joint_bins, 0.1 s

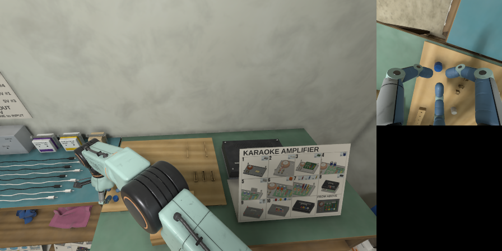R joints -48 68 45 -5 64 59, 446 514 57, -1 -1 -100, 99 -16 -1, 28, tips 0 -22 133, 19 11 132, -19 11 132. Torso joints 301. Base. Camera 55 209 762, 75 -1 -66, -2 -100 0

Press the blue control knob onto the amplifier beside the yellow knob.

128 130 129 128 125 128 51 128 128 128 128 128 128 128 128 128 128 128 128 128
